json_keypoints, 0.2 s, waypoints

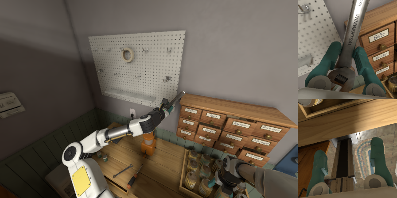R 385 -178 301, 0 0 -100, 0 -100 0, 72. L 511 145 628, 97 -24 0, -20 -80 -56, 21. Camera 26 40 921, 80 38 -46, 43 -90 0
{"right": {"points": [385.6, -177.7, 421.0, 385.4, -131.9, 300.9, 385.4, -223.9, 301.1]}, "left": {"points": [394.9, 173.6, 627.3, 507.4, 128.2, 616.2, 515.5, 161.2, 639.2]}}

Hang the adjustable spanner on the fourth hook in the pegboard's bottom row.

{"right": {"points": [385.3, -177.9, 421.1, 385.2, -132.1, 301.0, 385.2, -224.1, 301.1]}, "left": {"points": [407.2, 170.3, 669.3, 524.6, 143.5, 674.1, 526.7, 161.9, 681.6]}}
